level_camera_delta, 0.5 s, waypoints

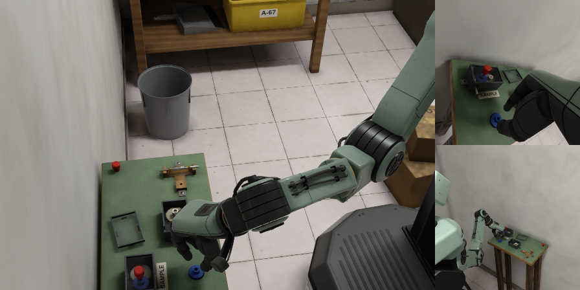R -40 883 601, 0 100 0, -80 0 60, 10, tips 19 36 149, 21 77 150, 8 53 90, -13 48 79. Base. Camera 932, 0 69 72, 100 0 0

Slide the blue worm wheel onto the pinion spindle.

R499526500500500500501t500500500i500500500m500500500r500500500 B500500500
